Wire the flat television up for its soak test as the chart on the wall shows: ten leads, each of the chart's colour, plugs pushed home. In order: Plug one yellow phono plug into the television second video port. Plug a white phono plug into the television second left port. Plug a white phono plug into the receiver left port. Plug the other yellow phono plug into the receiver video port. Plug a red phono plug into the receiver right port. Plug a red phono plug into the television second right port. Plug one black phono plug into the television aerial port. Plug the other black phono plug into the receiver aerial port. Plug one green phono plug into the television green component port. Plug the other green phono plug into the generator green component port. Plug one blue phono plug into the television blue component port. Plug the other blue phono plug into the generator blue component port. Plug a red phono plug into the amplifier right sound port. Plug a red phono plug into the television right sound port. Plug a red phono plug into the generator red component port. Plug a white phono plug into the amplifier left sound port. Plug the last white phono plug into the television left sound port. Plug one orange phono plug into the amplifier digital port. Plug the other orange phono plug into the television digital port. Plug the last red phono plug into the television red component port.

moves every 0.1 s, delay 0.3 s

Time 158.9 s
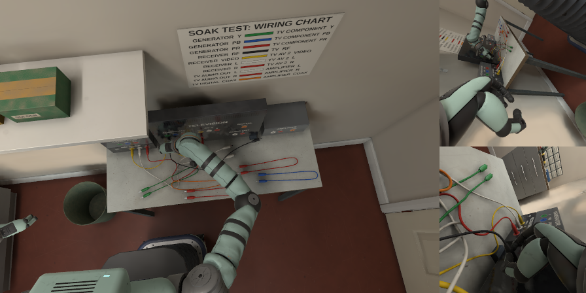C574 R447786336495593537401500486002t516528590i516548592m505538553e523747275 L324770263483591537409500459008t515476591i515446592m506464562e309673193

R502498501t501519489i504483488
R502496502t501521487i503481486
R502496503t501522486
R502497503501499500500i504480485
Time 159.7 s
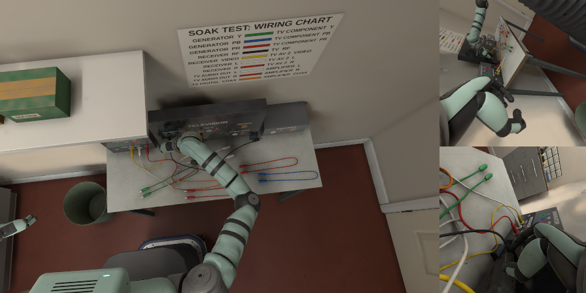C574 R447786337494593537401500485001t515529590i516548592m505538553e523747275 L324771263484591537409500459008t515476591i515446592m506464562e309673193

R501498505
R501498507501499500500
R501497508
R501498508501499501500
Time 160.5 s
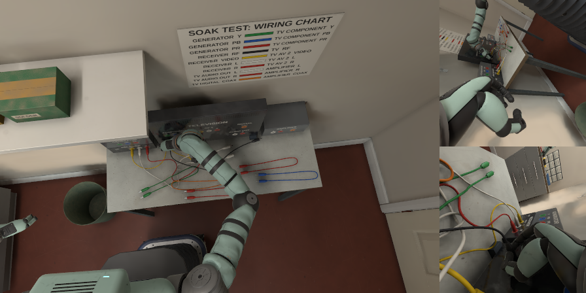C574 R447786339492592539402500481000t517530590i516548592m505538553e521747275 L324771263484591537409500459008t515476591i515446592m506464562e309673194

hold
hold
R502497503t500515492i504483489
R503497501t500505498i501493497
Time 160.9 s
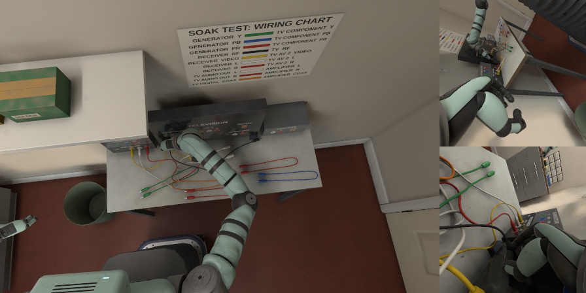C574 R447786340492592539402500480000t518531589i515548592m505538553e520747276 L324771263484591537409500459008t515476591i515446592m506464562e309673194

R503497500t500499500i501500500
R502496500t500498500i500501500
R503490498t500498500i500501499
R504482494500501500500t499500500i500499499
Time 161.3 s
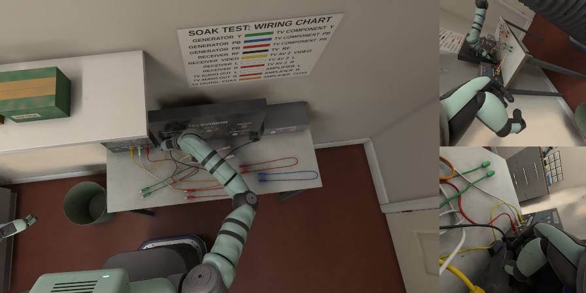C574 R447786340492592539402500481000t518530589i515549593m505538553e521747276 L324771263484591537409500459008t515476591i515446592m506464562e309673194

R509481486500504501500t500497500i500502499
R516484482498507501500t498494501i499506500m500499503
R529492489496511501500t498495501m500499506
R539498499496514501500t497496501i499504500m500498506
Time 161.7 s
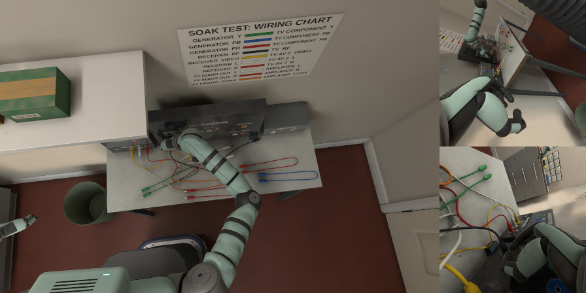C574 R448781338493592540402500482002t518529589i515550592m505538553e523745276 L324771263484591537409500459008t515476591i515446592m506464562e309673194

R547502505496515501500m500500505
R551503506496514501500m500500504
R552502505496513500500
R552502505496512500500
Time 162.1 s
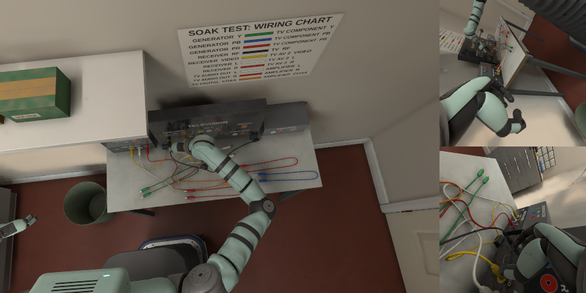C574 R462778335499593536400498501010t516524590i514556592m505536559e534742270 L324770263484591537409500459008t515476591i515446592m506464562e309673193

R551501505496512500500
R551500506497513500500
R551502506497513501500m500500501
R551505505496513501500
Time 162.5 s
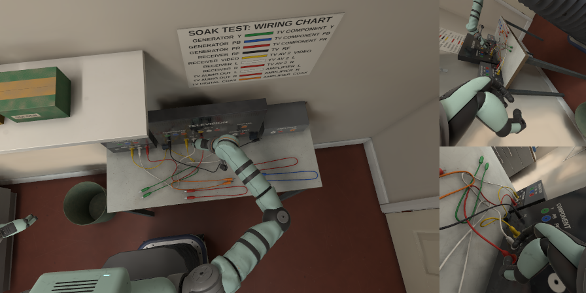C574 R485780337504595530402498521010t515523590i514556592m505536562e545739261 L324770263484591537409500459008t515476591i515446592m506464562e309673193

R546512505496514500500
R539518504496514500500
R529519503497512500500
R519517501498509499500
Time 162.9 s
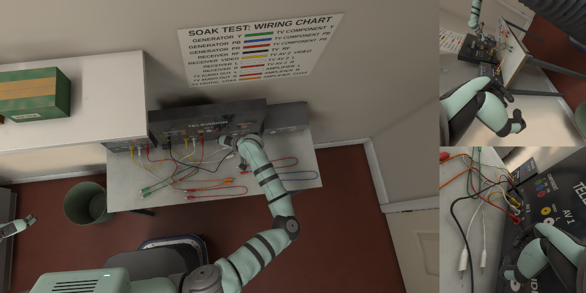C574 R508783340508597523408498540010t515523590i514556592m505536562e551735255 L324770263483591537409500459008t515476591i515446592m506464562e309673193

R509509500
R502501499500501500500
hold
hold
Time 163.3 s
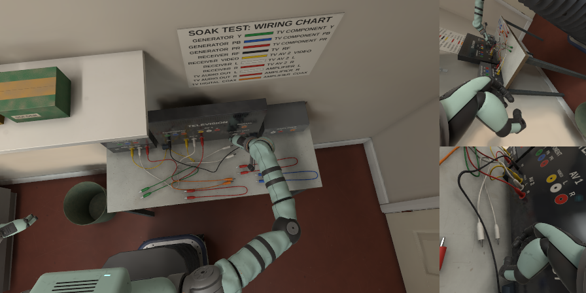C574 R520791341511598517416500554010t515523590i514556592m505536563e552737253 L324770263483591537409500459008t515476591i515446592m506464562e309673194

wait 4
R499498499
hold
hold
hold
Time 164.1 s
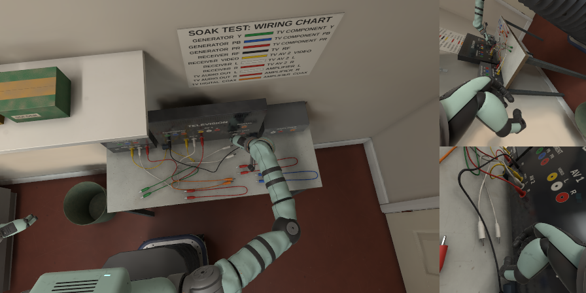C574 R520791341511598517416500554010t515523590i514556592m505536563e552737253 L324770263483591537409500459008t515476591i515446592m506464562e309673194

R501506499
R501514500501501500500
R500518500
R500518499
R500515499
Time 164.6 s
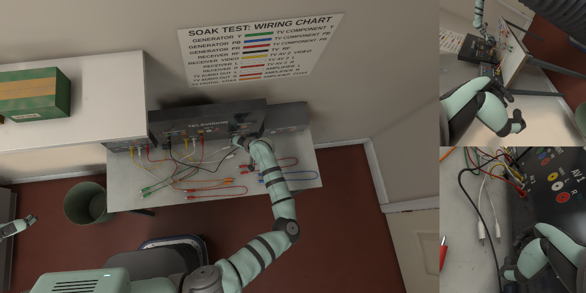C574 R519792341511598517416500554011t515523590i514556592m505536563e551738253 L324770263483591537409500459008t515476591i515446592m506464562e309673194

R500512499500500499500
R500507499
hold
hold
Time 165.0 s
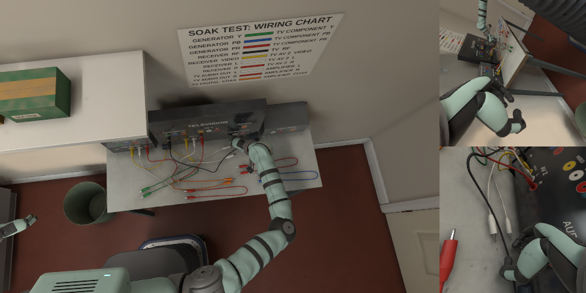C574 R519801341511598517416500555011t515523590i514556592m505536563e549744253 L324770263483591537409500459008t515476591i515446592m506464562e309673194

Rt499503500i500497500
Rt500505500i501495500
hold
Ri500496501
